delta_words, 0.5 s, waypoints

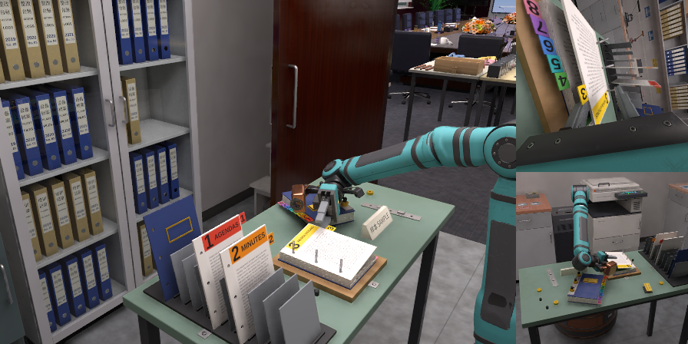R 179 616 1107, -35 32 -88, -20 -94 -26, 46. Base. Camera 695, 0 38 93, 100 0 0

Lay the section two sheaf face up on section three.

R right 22 up 26 away 28 tipaway 4 ccw 1 tipleft 2 close 1 B500500500
